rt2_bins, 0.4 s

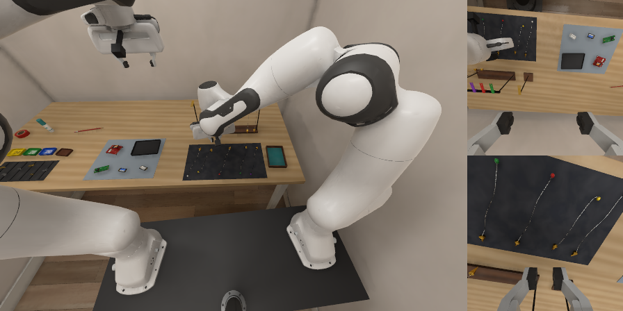R 472 26 143, 0 -1 -100, -16 99 -1, 19. L 532 258 483, 0 0 -100, 0 100 0, 80. Camera -89 -8 706, 62 -7 -78, -10 -99 0

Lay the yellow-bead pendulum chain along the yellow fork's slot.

0 85 175 88 128 128 147 195 128 128 128 128 128 128 0
